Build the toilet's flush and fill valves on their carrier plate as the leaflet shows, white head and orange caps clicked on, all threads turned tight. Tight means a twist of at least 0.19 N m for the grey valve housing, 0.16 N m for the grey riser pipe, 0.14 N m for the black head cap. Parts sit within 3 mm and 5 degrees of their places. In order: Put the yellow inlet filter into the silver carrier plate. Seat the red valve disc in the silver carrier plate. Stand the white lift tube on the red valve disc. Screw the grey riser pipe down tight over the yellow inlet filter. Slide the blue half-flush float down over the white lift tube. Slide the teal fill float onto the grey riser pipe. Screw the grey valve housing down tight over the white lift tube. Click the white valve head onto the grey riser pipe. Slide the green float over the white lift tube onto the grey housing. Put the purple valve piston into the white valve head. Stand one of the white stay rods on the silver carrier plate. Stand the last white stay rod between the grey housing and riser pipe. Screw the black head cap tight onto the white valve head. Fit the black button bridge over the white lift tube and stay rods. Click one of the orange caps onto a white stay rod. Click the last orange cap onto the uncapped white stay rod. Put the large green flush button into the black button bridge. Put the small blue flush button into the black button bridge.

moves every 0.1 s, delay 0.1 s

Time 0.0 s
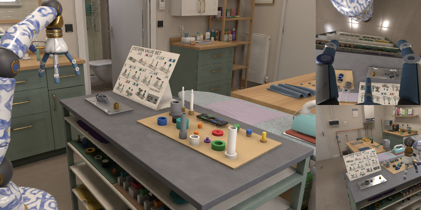C518 R404568542499600499479501598142t500418647i571541647m429541647e385543473

hold
R500498500
R500495500e500495500
R500491500e499490499
R500486500e499484499
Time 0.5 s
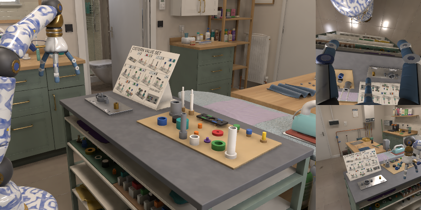C518 R404567542499600499478501598142t500418647i571541647m429541647e385543473

R500481500e500481500
R500477500e501479501
R500474500e502480502
R500474500e502480502
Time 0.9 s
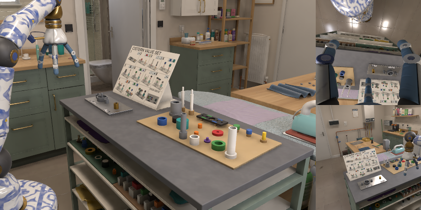C518 R404558542499600499478501598142t500418647i571541647m429541647e385535473

R500476500e501479501
R500478500e500478500
R500478500e500478500
R500478500e500478500
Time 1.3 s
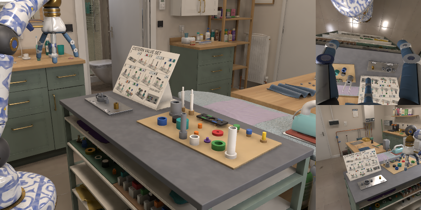C518 R404548542499600499478501598142t500418647i571541647m429541647e386526474

R500478500e500478500
R500479500e500478499
R500478500e500478500
R501479499e499478499
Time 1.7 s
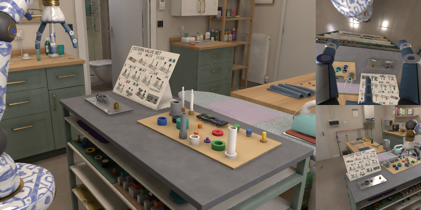C518 R404539542499600499478501598142t500418647i571541647m429541647e386517474

R501478500e500479500
R500477500e501479501
R500479500e500479500
R500479500e500479499
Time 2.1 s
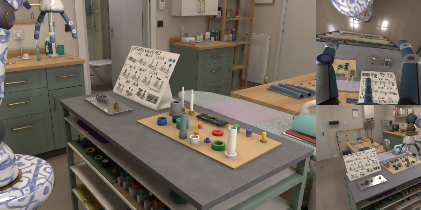C518 R404529542499600499478501598142t500418647i571541647m429541647e386508474

R500478500e500478500
R500478500e500478499
R500479500e499478499
R500479499e499478499
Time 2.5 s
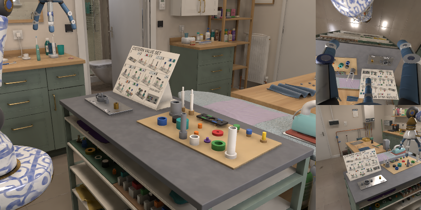C518 R404520542499600499478501598142t500418647i571541647m429541647e386499474

R500479500e500479500
R500479500e500479500
R500478500e500479500
R500479500e500479499
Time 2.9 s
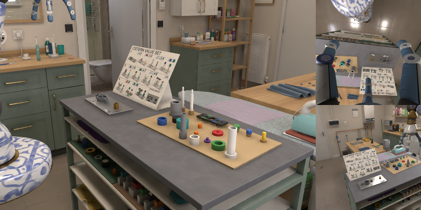C518 R404512542499600499478501598142t500418647i571541647m429541647e386490474

R500481500e498478498
R500486500e497479496
R500491499e498486497
Re499494499
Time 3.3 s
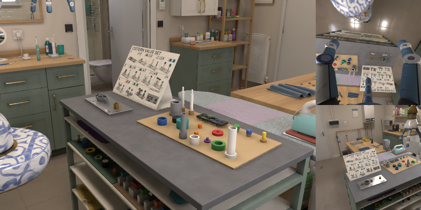C518 R404505542499600499479501598142t500418647i571541647m429541647e385481473

R500498500
hold
hold
hold
B501500501
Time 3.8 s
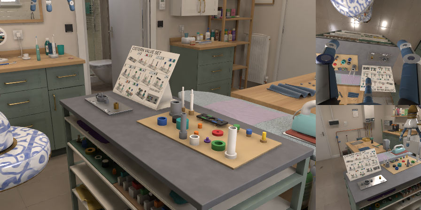C518 R404504542499600499478501598142t500418647i571541647m429541647e385479473

B505498504
B512495509
B519493514
B525491519
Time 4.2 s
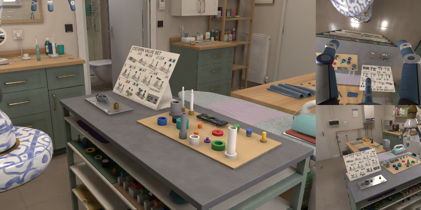C518 R406504542500600499477501597142t500418647i571541647m429541647e387479473

B530488523
B536486527
B540485530
B544484533
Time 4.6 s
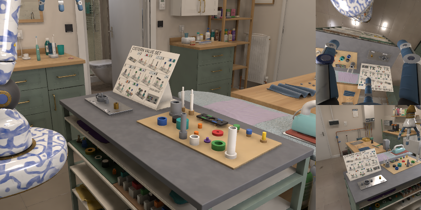C518 R414504543500600499470501595142t500418647i571541647m429541647e399479473

B547483535
B549483537
B549483537
B549482537
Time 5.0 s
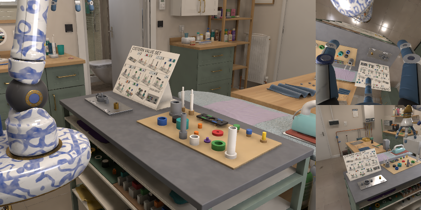C518 R425504546500600499460501592142t500418647i571541647m429541647e417479475

B548482536
B546483535
B543485532
B538486529
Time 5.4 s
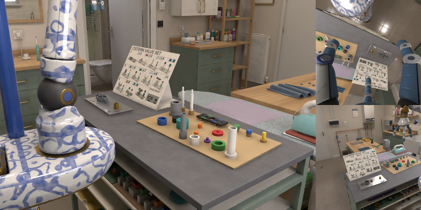C518 R436504551500600499451501587142t500418647i571541647m429541647e436479478

B534487526
B528489521
B522492516
B516494512
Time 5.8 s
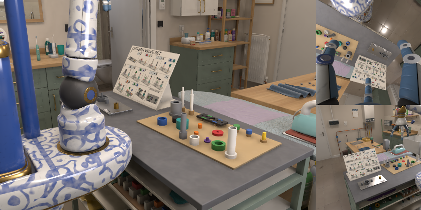C518 R444504554500600499445501583142t500418647i571541647m429541647e449479482

B509497507
hold
hold
hold
